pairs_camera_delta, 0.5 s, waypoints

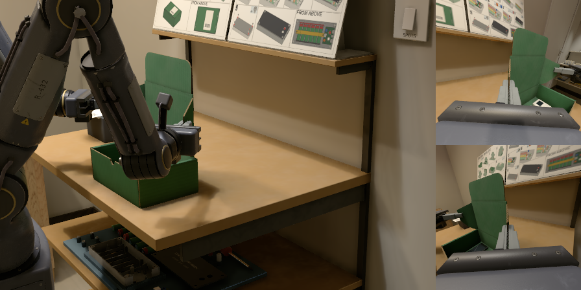R -68 -37 1263, 25 -28 93, 97 7 -24, 2. L -232 -100 1481, 100 1 -6, -7 29 -96, 2. Base. Camera 1287, -3 -95 -30

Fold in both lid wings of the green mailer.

R: position x=+19 y=-1 z=-1 rotation rx=+0.2 ry=-17.2 rz=-5.4 grip=-2 | L: position x=+5 y=-6 z=+17 rotation rx=+0.2 ry=+17.0 rz=+4.6 grip=-2 | base forward=+0 left=+0 turn_left=+0.0
